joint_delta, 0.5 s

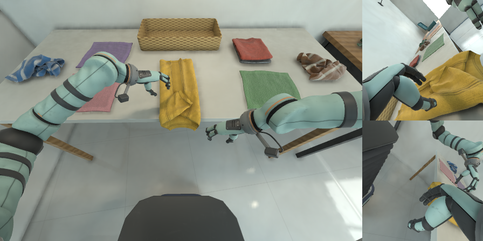R joints 99 82 -100 139 86 -33 13, 377 -132 46, 1 0 -100, 24 97 0, 48, tips 13 9 105, 18 69 106, 3 70 106. L joints 58 49 -34 104 95 -63 2, 563 77 91, 16 -26 -95, -41 86 -31, 44, tips 13 -11 105, 18 -67 106, 3 -68 105. Torso joints 153. Base. Head 0 45. Camera 200 0 467, 51 0 -86, 0 -100 0

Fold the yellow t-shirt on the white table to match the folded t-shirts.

R375526570508260561690500t500500500i500500500m500499500 L378525548671245552745504t500502500i500499500m500498500 B500500500 E501500
